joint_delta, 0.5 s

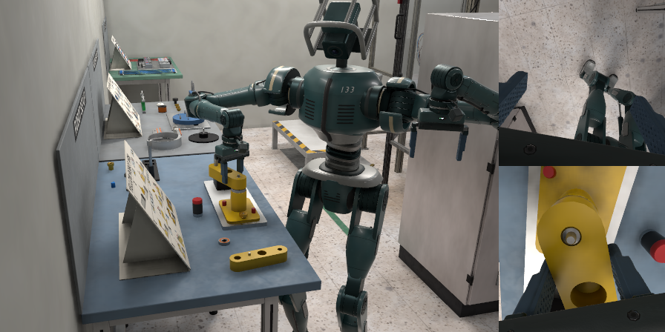R joints 64 64 -70 129 -101 95 -7, 346 -244 978, 0 -1 -100, 94 -35 0, 52. L joints 116 87 -86 120 -73 115 -123, 311 390 1169, 0 0 -100, 34 -94 0, 110. Torso joints 452. Base. Camera 1654 613 1608, -80 -48 -35, -52 86 0

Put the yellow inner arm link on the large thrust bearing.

R496500498499495497499510 B500500500
